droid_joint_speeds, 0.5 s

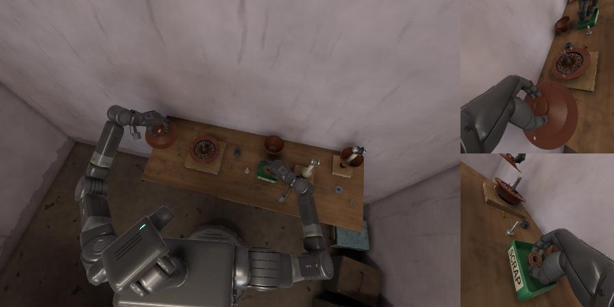R joints 1 44 -6 93 95 -42 -61, 458 -297 852, 33 30 -90, 66 61 44, 26, tips 15 25 124, 24 67 126, 6 67 125, -10 43 56, -22 41 51. L joints 54 36 -33 80 73 -82 -32, 560 224 1013, 0 0 -100, -57 82 0, 37, tips 15 -20 124, 23 -72 125, 7 -73 125, -10 -43 56, -22 -42 51. Torso joints 363. Base. Camera 17 -142 1988, 42 3 -91, 6 -100 -1

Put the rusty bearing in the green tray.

[0.00, -0.01, 0.00, -0.01, 0.00, 0.00, -0.01, 0.88, 0.001, -0.015, 0.006, 0.000, 0.008, 0.004, 0.000, 0.009, 0.004, 0.000, 0.000, 0.000, 0.000, 0.000, 0.000, 0.00, 0.00, 0.00, 0.00, 0.00, 0.00, 0.00, 0.77, 0.000, 0.000, 0.000, 0.000, 0.000, 0.000, 0.000, 0.000, 0.000, 0.000, 0.000, 0.000, 0.000, 0.000, 0.000, 0.000, 0.000, 0.000, 0.000]
